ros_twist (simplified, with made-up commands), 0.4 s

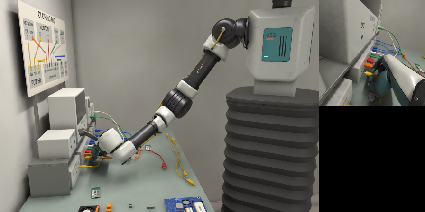R 274 -675 21, 7 -52 -85, -83 -50 24, 0, tips 18 35 107, 19 55 108, 7 45 62, -10 43 56, -22 42 51. Base. Camera 1030 65 470, -86 -46 -21, -47 88 0

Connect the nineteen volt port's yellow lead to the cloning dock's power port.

twist: {linear: {x: 0.011, y: -0.014, z: 0.002}, angular: {x: 0.00, y: 0.00, z: 0.00}}
gripper: {position: 0.000}
thumb: {thumb_x: 0.000, thumb_y: 0.000, thumb_z: 0.000}
index: {index_x: 0.000, index_y: 0.000, index_z: 0.000}
middle: {middle_x: 0.000, middle_y: 0.000, middle_z: 0.000}
ring: {ring_x: 0.000, ring_y: 0.000, ring_z: 0.000}
little: {little_x: 0.000, little_y: 0.000, little_z: 0.000}
cmd_vel: {linear: {x: 0.000, y: 0.000}, angular: {z: 0.000}}
